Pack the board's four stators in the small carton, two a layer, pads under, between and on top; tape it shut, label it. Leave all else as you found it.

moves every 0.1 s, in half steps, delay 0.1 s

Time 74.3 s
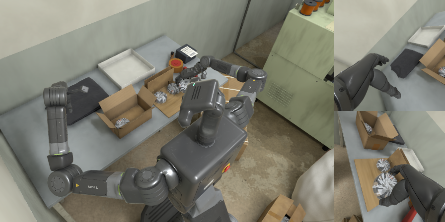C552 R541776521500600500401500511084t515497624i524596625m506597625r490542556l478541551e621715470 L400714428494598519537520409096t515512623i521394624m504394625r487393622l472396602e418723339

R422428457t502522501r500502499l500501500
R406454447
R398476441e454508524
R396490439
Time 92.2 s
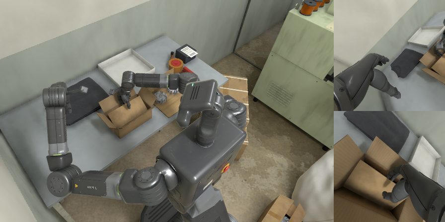C552 R453783479523594474437535570040t515519624i524575625m506575625r490540566l479539559e537724468 L399714428494598519537520409096t515512623i521394624m504394625r487393622l472396602e418723339

hold
R504468500
R508436502500502500500t500497500i500502500m500502500
R526418518504510502500t500492500i500508500m500508500
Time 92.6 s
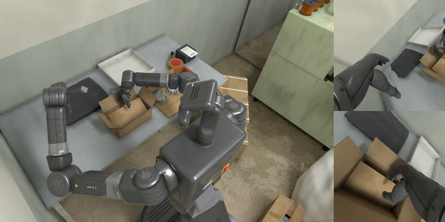C552 R454777479523594474438534570041t515519624i524575625m506575625r490540566l479539559e538722470 L399714428494598519537520409096t515512623i521394624m504394625r487393622l472396602e418723339

R552426536506518502500t500487500i500513500m500513500e546464534
R578452557510526502500t500484500i500516500m500516500e568476537
R593480565510532502500t500482500i500515500m500517500e578490533
R599496571512534502500t500482499i500513501m500517500e584502527
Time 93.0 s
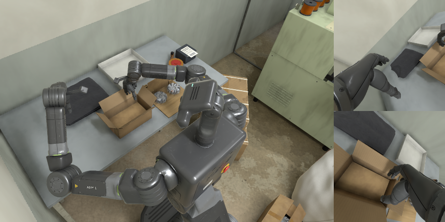C552 R466767489517596477449529581078t515501625i524593625m506593626r490540566l479539559e550717477 L399714428494598520537520409096t515512623i521394624m504394625r487393622l472396602e418723339

R599498571512536502500t500487499i500510500m500513500e584500523
R599498569512536502500i500506499e580496519
R599498567512534502500i500505499
R597496569512534502500
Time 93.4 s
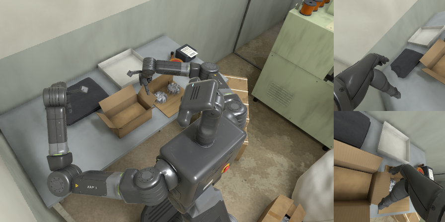C552 R485767504510598482471521593096t515488623i524604625m506606626r490540566l479539559e567717481 L399714428494598519537520409096t515512623i521394624m504394625r487393622l472396602e418723339

R597498569512534502500
R597498569514534502500
R597498569514534502500
R597498567512534502500e560492498
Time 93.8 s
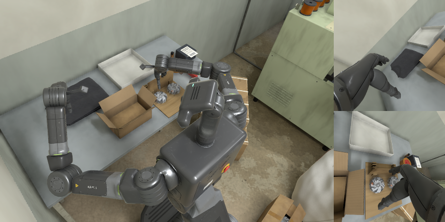C552 R504767518505599489493512599096t515488623i524604625m506606626r490540566l479539559e581717482 L400714428494598519537520409096t515512623i521394624m504394625r487393622l472396602e418723339

R597500567512536502500e556490496
R593506567512534502500
R589518565512532502500
R572546557510528502500
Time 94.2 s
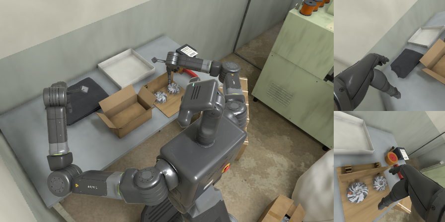C552 R522769533501600496517504599096t515488623i524604625m506606626r490540566l479539559e592716481 L400714428494598519537520409096t515512623i521394624m504394625r487393622l472396602e418723339

R548576546508520502500
R522600530506512500500
R502604516e472538496
R492592506e470532496
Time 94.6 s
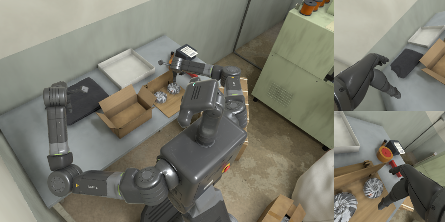C552 R528787540500600499526501596096t515488623i524604625m506606626r490540566l479539559e590723479 L400714428494598519537520409096t515512623i521394624m504394625r487393622l472396602e418723339

R494568504
R498536500
hold
R502498498
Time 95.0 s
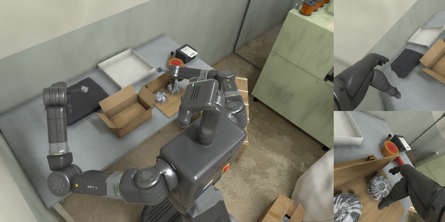C552 R527797541500600500526500597096t515488623i524604625m506606626r490540566l479539559e587727479 L400714428494598519537520409096t515512623i521394624m504394625r487393622l472396602e418723339

hold
L500498498
hold
hold
R498498498
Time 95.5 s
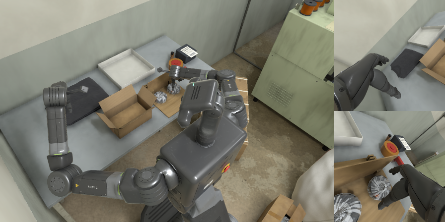C552 R527797541500600500526500597096t515488623i524604625m506606626r490540566l479539559e587727479 L400714428494598519537520409096t515512623i521394624m504394625r487393622l472396602e418723339

hold
R498496498
hold
hold
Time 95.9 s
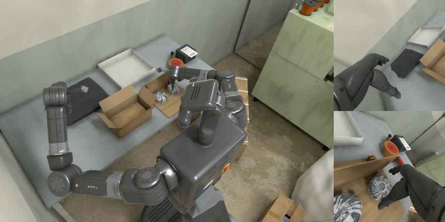C552 R527797541500600500526500597096t515488623i524604625m506606626r490540566l479539559e587727479 L400714428494598519537520409096t515512623i521394624m504394625r487393622l472396602e418723339

hold
R498520496
R496540496
R498552496
R498542498
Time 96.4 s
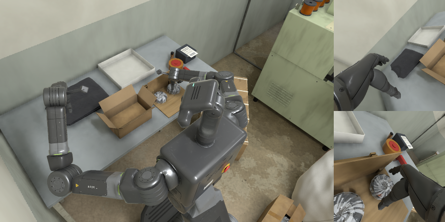C552 R526803541500600500526500597096t515488623i524604625m506606626r490540566l479539559e585730478 L400714428494598519537520409096t515512623i521394624m504394625r487393622l472396602e418723339

R502524498
hold
R502498498
Rt500506502i500497501m500497500
Rt500508502i500495501m500495500
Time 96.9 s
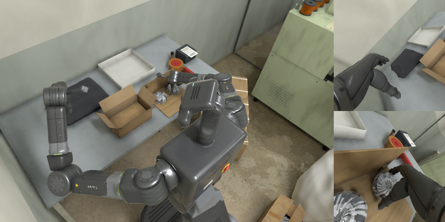C552 R526807541500600500526500597096t515488623i524605625m506606626r490540566l479539559e584731477 L400714428494598519537520409096t515512623i521394624m504394625r487393622l472396602e418723339

Rt500507501i500499500
Rt500502500i500502500m500496500
Rt500498499m500496499
Rt500497500m500496500
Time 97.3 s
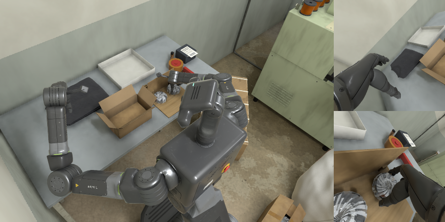C552 R526807541500600500526500597092t515494624i524602625m506600626r490540566l479539559e584731477 L400714428494598519537520409096t515512623i521394624m504394625r487393622l472396602e418723339

Rm500495500
Rt500506501i500497501m500498500
Rt500516502i499492502m500495500r500500498l500500498
Rt501522502i499489503m500491500r500500497
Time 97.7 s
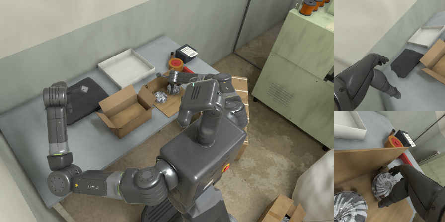C552 R526807541500600500526500597090t515494625i524602625m506597625r490540566l479539559e584731477 L400714428494598519537520409096t515512623i521394624m504394625r487393622l472396602e418723339

Rt500520501i499490502m500488500l501500497
Rm500487500r500500497
Rr500500497l501501497
Rt500519501
Rr500500497l500500498
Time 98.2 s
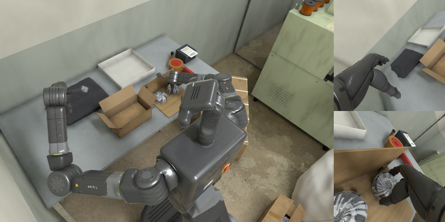C552 R526807541500600500526500597085t515498625i523598626m506597625r490540561l479540554e584731477 L400714428494598519537520409096t515512623i521394624m504394625r487393622l472396602e418723339

Rl500500498
R502480496r500501497l500500498
R502452496
R504418496
R504392494r500501498l500501499e530452512
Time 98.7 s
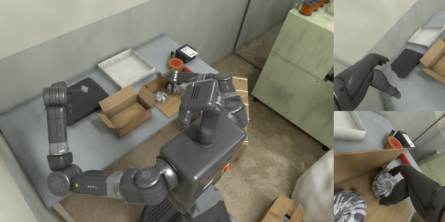C552 R526802541500600500526500597085t515498625i523598626m506597625r490541558l479540552e587728478 L400714428494598519537520409096t515512623i521394624m504394625r487393622l472396602e418723339

R502380488e528448512
R496378480e520452510
R480390468500498500500i500492501r499502499l500501499e508462508
R462404452500496500500
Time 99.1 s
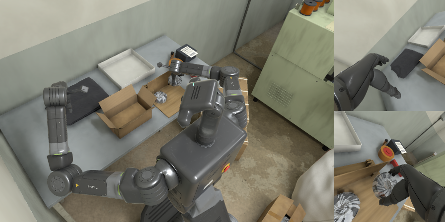C552 R526779538500600500526500597085t515498625i523598626m506597625r490542556l478541551e591719480 L400714428494598519537520409096t515512623i521394624m504394625r487393622l472396602e418723339

R442426436500494500500
R427450425498494500500
R419474421498494500500
R417488419500494500500e436504504
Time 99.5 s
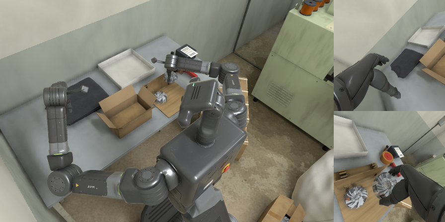C552 R514767525500600500523500597084t515498625i524598626m506597625r490543556l478542551e585718481 L400714428494598519537520409096t515512623i521394624m504394625r487393622l472396602e418723339

R417494419500494500500e432504503
R419496419500494500500
R417498419500494500500
R417498417500494500500
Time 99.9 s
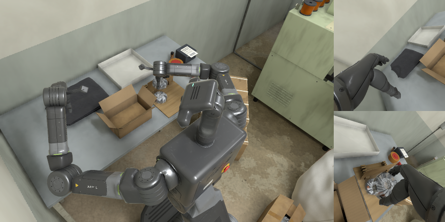C552 R498766509500600500519500598084t515498625i524598626m506597625r490543556l478542551e571719481 L400714428494598519537520409096t515512623i521394624m504394625r487393622l472396602e418723339

R417496419500494500500e420506487
R417496419498494500500e416502483
R417496419500494500500
R419500419500492500500
